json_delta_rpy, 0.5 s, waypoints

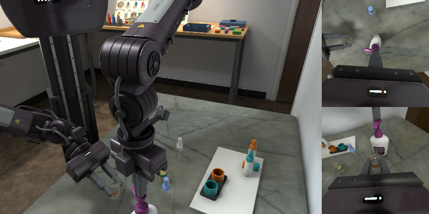R 437 -1 95, 79 39 -48, 41 -91 -5, 27. L 545 28 171, 0 0 -100, 93 37 0, 0. Base. Camera 898 -110 573, -77 42 -47, 48 88 -1

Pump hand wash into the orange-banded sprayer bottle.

{"right": {"position": {"x": 0.0, "y": 0.1, "z": 0.0}, "rotation": {"roll": 0.0, "pitch": -0.1, "yaw": 0.1}, "grip": 0.15}, "left": {"position": {"x": 0.0, "y": 0.1, "z": 0.0}}, "base": {"forward": 0.0, "left": 0.1, "turn_left": 0.0}}
